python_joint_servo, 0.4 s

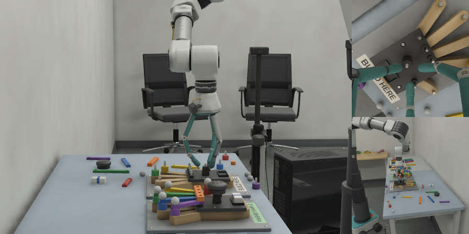R joints 66 68 -106 109 -113 61 -36, 331 -310 75, -4 -3 -100, -10 -99 3, 33, tips 0 -23 200, 19 11 199, -19 11 199. Torso joints 531. Base. Camera 1352 868 458, -60 -78 -16, -79 61 0
arm.servo_j([1.160, 1.186, -1.846, 1.905, -1.967, 1.070, -0.622])
arm.gripper.move(0.033)
arm.move_thumb(0.000, -0.023, 0.200)
arm.move_index(0.019, 0.011, 0.199)
arm.move_middle(-0.019, 0.011, 0.199)
torso.move(0.531)
base.move(0.000, 0.000, 0.000)

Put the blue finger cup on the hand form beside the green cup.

arm.servo_j([1.087, 1.488, -1.880, 2.056, -2.052, 0.938, -0.661])
arm.gripper.move(0.034)
arm.move_middle(-0.020, 0.012, 0.199)
